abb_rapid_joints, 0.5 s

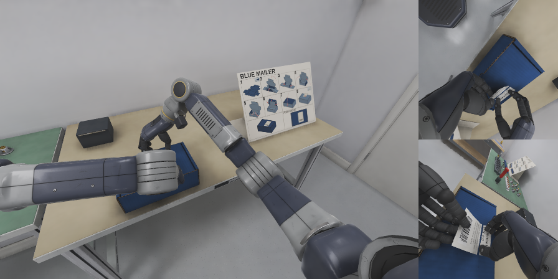R joints 0 75 -35 50 68 -93 -50, 582 35 955, 1 1 -100, 5 100 1, 36, tips 16 21 124, 21 72 126, 4 72 125, -12 73 122, -27 75 109. L joints 16 100 -92 109 59 -86 -85, 506 20 980, 98 -3 -21, 21 1 98, 0, tips 16 -39 123, 21 -55 123, 4 -53 120, -13 -64 122, -28 -66 109. Torso joints 489. Base. Camera 115 -22 1363, 76 -20 -62, -26 -97 0
T_ROB_R: MoveAbsJ [-0.3,74.8,-34.6,50.1,68.4,-93.0,-49.8], vmax, fine, tool0;
T_ROB_R: g_MoveTo 35.5;
T_ROB_R: Set_thumb [15.7,21.2,124.3];
T_ROB_R: Set_index [21.1,71.9,125.5];
T_ROB_R: Set_middle [4.2,71.6,125.0];
T_ROB_R: Set_ring [-12.0,72.7,121.6];
T_ROB_R: Set_little [-27.3,74.8,109.0];
T_ROB_L: MoveAbsJ [16.0,100.5,-91.5,108.8,58.5,-86.1,-85.4], vmax, fine, tool0;
T_ROB_L: g_MoveTo 0.1;
T_ROB_L: Set_thumb [15.7,-38.9,123.2];
T_ROB_L: Set_index [20.9,-54.9,122.6];
T_ROB_L: Set_middle [4.3,-53.2,120.2];
T_ROB_L: Set_ring [-12.9,-64.2,121.9];
T_ROB_L: Set_little [-27.7,-66.2,109.2];
Set_torso [489.4];
Set_base [0.0,0.0,0.0];

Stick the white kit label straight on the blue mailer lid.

T_ROB_R: MoveAbsJ [-0.3,74.3,-34.9,49.5,68.2,-92.9,-50.3], vmax, fine, tool0;
T_ROB_R: g_MoveTo 37.3;
T_ROB_R: Set_thumb [13.7,20.2,124.3];
T_ROB_R: Set_index [21.7,72.4,126.0];
T_ROB_R: Set_middle [3.2,73.6,126.1];
T_ROB_R: Set_ring [-12.0,72.6,121.7];
T_ROB_R: Set_little [-27.3,74.5,109.0];
T_ROB_L: MoveAbsJ [15.8,100.9,-90.9,109.4,59.2,-87.0,-85.0], vmax, fine, tool0;
T_ROB_L: g_MoveTo 8.9;
T_ROB_L: Set_thumb [15.7,-35.6,123.3];
T_ROB_L: Set_index [20.9,-59.9,123.6];
T_ROB_L: Set_middle [4.3,-59.8,120.8];
T_ROB_L: Set_ring [-12.9,-66.2,121.9];
T_ROB_L: Set_little [-27.7,-67.2,109.2];
Set_base [0.3,0.0,0.0];
